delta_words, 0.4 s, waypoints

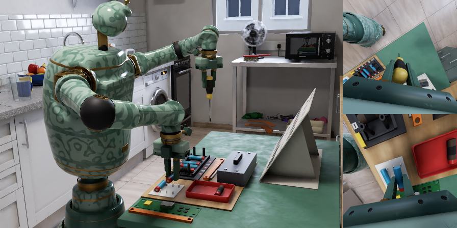R -12 508 1216, 1 100 1, 88 0 -47, 17. L 153 294 1712, -2 100 5, 92 -1 39, 29. Base. Camera 568, -1 24 97, 100 3 0

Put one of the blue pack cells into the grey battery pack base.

R right 31 up 26 away 86 cw 32 close 17 L right 0 tipleft 1 close 10 B500500500
